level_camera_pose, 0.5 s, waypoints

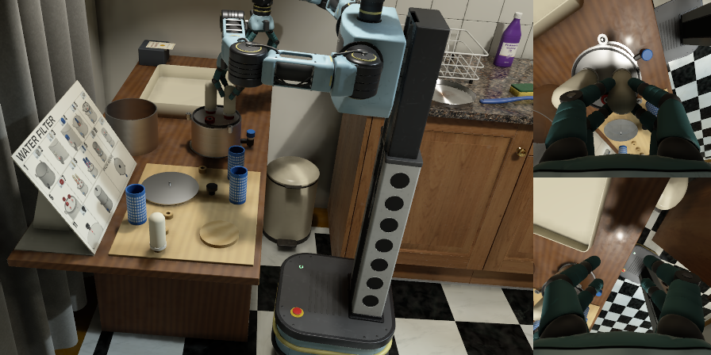R 20 640 1786, 0 100 -1, 92 0 38, 55, tips 18 -36 131, 19 36 131, -19 36 131, -19 -36 131. L -65 685 1535, 0 100 1, 89 0 -46, 15, tips 19 15 131, 19 -16 131, -19 -15 131, -19 15 130. Base. Camera 1681, 4 54 84, 100 -7 0
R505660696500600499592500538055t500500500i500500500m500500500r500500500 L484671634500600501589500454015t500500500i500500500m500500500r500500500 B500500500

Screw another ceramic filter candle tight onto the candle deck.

R505660697500600499592501538056t500501500 L484671634500600500551500414022t500505500i500495500m500495500r500505500
